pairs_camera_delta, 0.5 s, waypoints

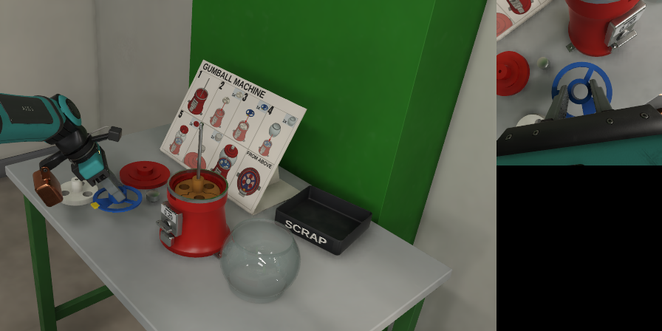R -301 58 1239, 44 69 58, 32 48 -81, 38. Camera 776, 9 -87 -48

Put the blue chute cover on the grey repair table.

position x=-11 y=+67 z=+37 rotation rx=-0.1 ry=+0.0 rz=+0.0 grip=-9
